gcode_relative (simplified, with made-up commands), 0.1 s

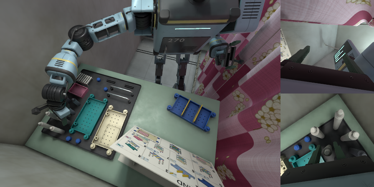R 555 -676 67, 32 -27 -91, -62 -79 2, 40. L 252 223 224, 55 -24 80, -81 9 58, 110. Base. Camera 741 -231 741, -46 -4 -89, -2 100 -3

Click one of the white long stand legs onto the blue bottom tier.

T1 G91 G1 X0.0 Y0.0 Z0.0 A0.0 B0.0 C0.0 S0.1
